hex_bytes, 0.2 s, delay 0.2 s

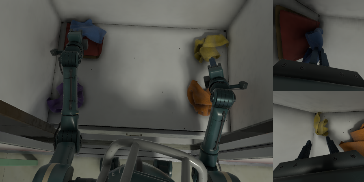R 314 974 371, 10 64 76, 31 71 -63, 50. L -229 1029 544, 2 58 81, 4 -81 58, 8. Base. Camera 1916, 1 96 27, 100 -1 0

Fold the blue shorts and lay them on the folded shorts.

8008008008008008008B780F78F7F185D80B7FAF50800800800
